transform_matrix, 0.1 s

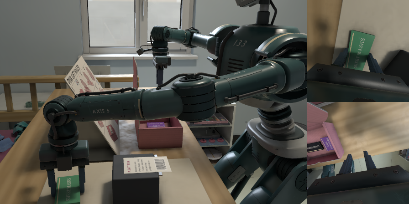R 313 -300 152, -1 0 -100, 0 -100 0, 35. L 618 266 24, 0 0 -100, -99 -13 0, 57. Base. Camera 484 910 458, -11 -94 -31, -99 11 2
right matrix: 1.000 0.003 -0.006 0.313 0.003 -1.000 0.000 -0.300 -0.006 0.000 -1.000 0.152; gripper: 0.035
left matrix: 0.128 -0.992 0.001 0.618 -0.992 -0.128 -0.003 0.266 0.004 0.000 -1.000 0.024; gripper: 0.057
base: 0.000 0.000 0.000

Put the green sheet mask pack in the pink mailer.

left matrix: 0.127 -0.992 0.000 0.617 -0.992 -0.127 -0.003 0.266 0.003 0.000 -1.000 0.056; gripper: 0.055
